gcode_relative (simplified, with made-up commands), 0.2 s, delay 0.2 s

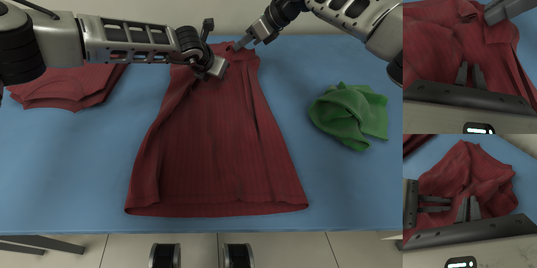R 685 -115 879, 34 57 -74, 86 -52 0, 5. L 625 -53 818, 58 -41 -71, -58 -82 0, 13. Base. Head 0 52. Camera 115 0 1157, 62 0 -79, 0 -100 0

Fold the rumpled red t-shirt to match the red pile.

T1 G91 G1 X2.2 Y-2.2 Z4.3 A0.0 B0.0 C-0.3 S7.2
